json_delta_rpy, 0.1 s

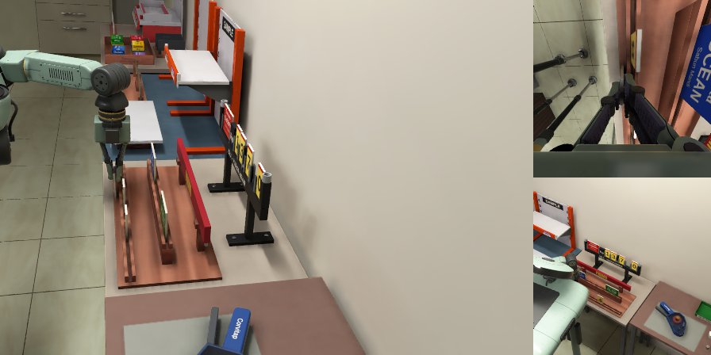R 510 112 876, 0 -1 -100, 98 -18 0, 4. Base. Camera 317 -1165 1530, 39 80 -45, 91 -39 9

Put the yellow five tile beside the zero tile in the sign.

{"arm": {"position": {"x": 0.0, "y": 0.0, "z": 4.5}, "grip": 0.00}}
